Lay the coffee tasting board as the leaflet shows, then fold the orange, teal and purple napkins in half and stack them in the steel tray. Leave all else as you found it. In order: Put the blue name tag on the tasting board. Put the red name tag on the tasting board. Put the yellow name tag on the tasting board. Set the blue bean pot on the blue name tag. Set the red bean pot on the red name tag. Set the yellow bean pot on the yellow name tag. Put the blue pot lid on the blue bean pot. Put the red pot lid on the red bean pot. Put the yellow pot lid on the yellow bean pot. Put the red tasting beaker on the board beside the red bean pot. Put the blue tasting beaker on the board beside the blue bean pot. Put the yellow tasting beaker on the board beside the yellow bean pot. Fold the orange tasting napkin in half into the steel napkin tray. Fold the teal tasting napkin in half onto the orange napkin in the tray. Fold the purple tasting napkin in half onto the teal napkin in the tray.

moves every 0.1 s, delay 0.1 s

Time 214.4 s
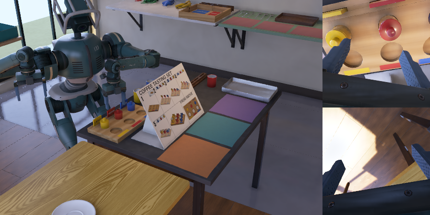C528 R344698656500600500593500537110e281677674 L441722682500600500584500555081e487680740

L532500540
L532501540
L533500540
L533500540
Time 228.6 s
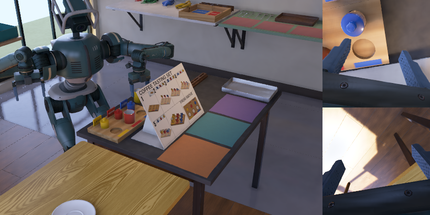C528 R342698656500600500593500537110e279677674 L468721714500600500584500555079e506682778

L513499502 B493489500
L514499502 B493487500
L515500501 B493486500
L515501501 B492487500
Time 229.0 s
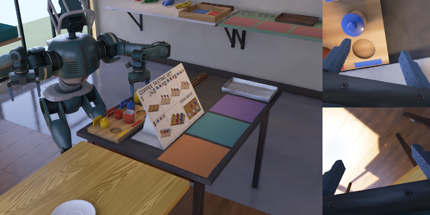C528 R337698656500600500593500537110e274677673 L468721714500600500584500555079e501682780

L515500502 B492488500
L514500502 B493488500
L512500501 B494488500
L511500501 B494490500
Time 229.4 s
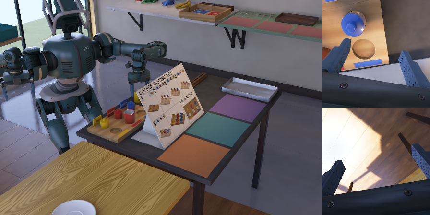C528 R331698655500600500593500537110e267677672 L468721714500600500584500555079e495683783

L509500502 B495492500
L507500501 B497494500
L505500500 B498496500
hold
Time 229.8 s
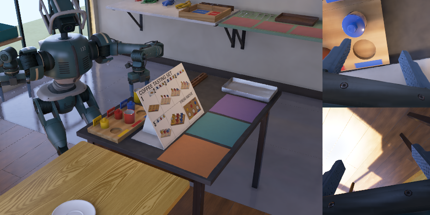C528 R326698654500600500593500537110e263677672 L468721714500600500584500555079e491683784

hold
hold
hold
hold
L502500508500500500504
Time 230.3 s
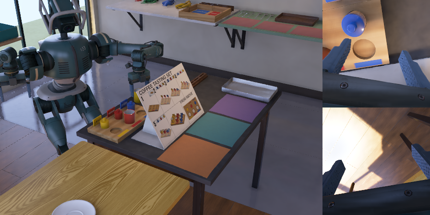C528 R326698654500600500593500537110e263677672 L468721714500600500584500555079e490683784

L505500517
L508500526
L509499533
L511499540
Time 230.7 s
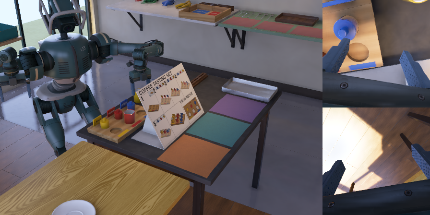C528 R326698654500600500593500537110e263677672 L470721720500600500584500555083e491683791

L513500545
L513500547
L512499547
L511500547
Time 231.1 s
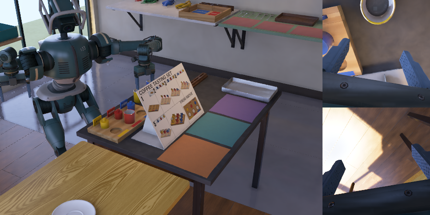C528 R326698654500600500593500537110e263677672 L475721739500600499584500555083e488682812

L511501547
L509501548
L507501548
L506503548
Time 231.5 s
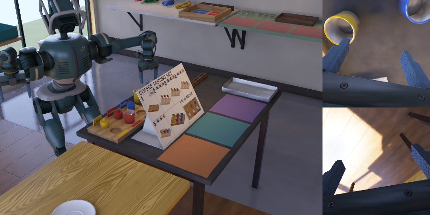C528 R326698654500600500593500537110e263677672 L480721759501600500584500555083e478681834

L506506547501500501500e463497540
L504519536
L503531524
L501534512
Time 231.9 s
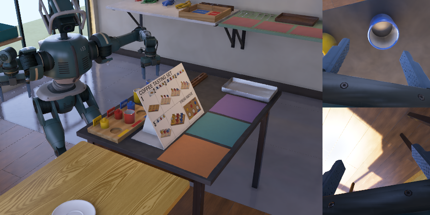C528 R326698654500600500593500537110e263677672 L482725778500600500584500555083e463679850

L500529504
L500522500
L500515499
L500507500
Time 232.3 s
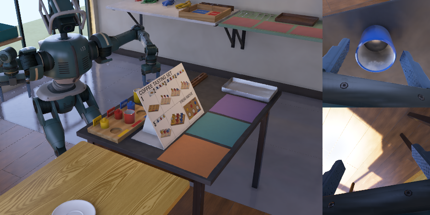C528 R326698654500600500593500537110e263677672 L482737781500600500584500555083e460677853

L500502500
hold
hold
L500500500500500500495
hold
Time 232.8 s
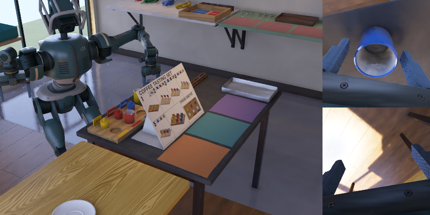C528 R326698654500600500593500537110e263677672 L482740781500600500584500555083e460677852

L500500500500500500495
hold
L500500500500500500495
hold
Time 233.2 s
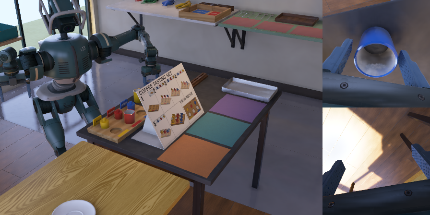C528 R326698654500600500593500537110e263677672 L482740781500600500584500555075e460677852

L500500500500500500495
hold
L500500500500500500495
hold
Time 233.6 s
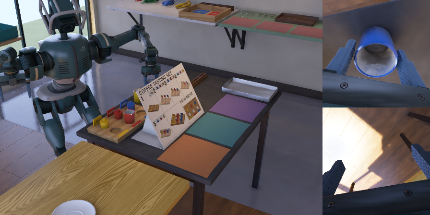C528 R326698654500600500593500537110e263677672 L482740781500600500584500555065e460677852

L500500500500500500495
hold
L500500500500500500495
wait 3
L500491500
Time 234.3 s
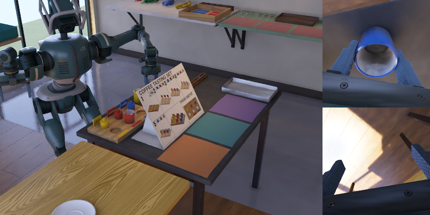C528 R326698654500600500593500537110e263677672 L482740781500600500584500555057e460677852

L500481500
L500471500499500500500e498505501
L500465497
L501462488
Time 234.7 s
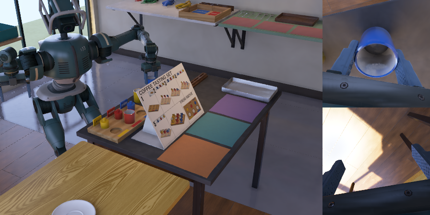C528 R326698654500600500593500537110e263677672 L482732781500600500584500555057e460678853

L502464476
L503477463
L503491453
L503499449
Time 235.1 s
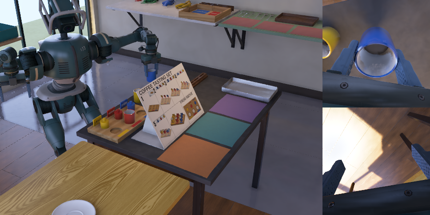C528 R326698654500600500593500537110e263677672 L483718772500600499584500555057e469679844

L503500449
L500500449
L498500449e522503448
L495500449e518501448
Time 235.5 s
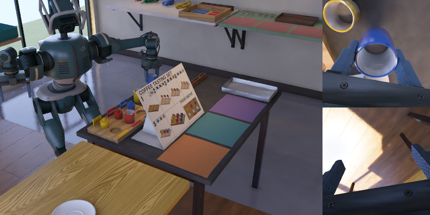C528 R326698654500600500593500537110e263677672 L484718750499600500584501555057e484682823

L492500449499500499500e514500449
L489499450
L487499451
L485500452
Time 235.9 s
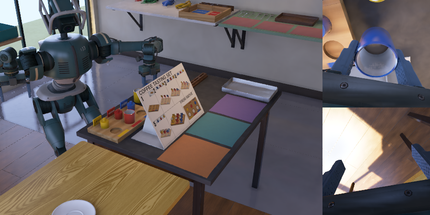C528 R326698654500600500593500537110e263677672 L481718728500600500584500555057e490682801

L484501452
L484504454
L485510459
L490519473
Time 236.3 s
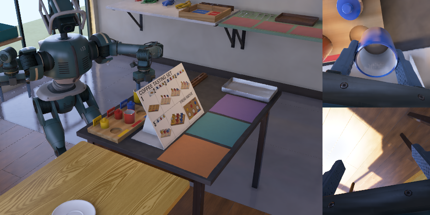C528 R326698654500600500593500537110e263677672 L475719710500600500584500555057e490683779

L496526488
L499523498
L500515501
L500507501
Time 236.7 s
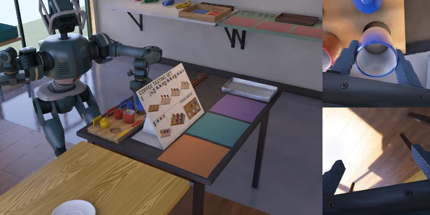C528 R326698654500600500593500537110e263677672 L471727700500600499584501555057e488687773

hold
L500500500
hold
L500500500
L500502500e500497499
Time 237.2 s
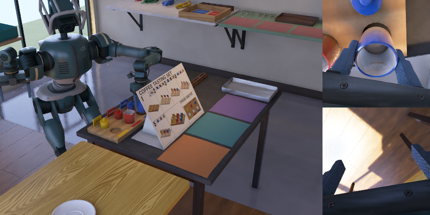C528 R326698654500600500593500537110e263677672 L471730700500600499584501555057e488688773

L500504501501500499500
L500505501
L499507500501501500500
L499508500
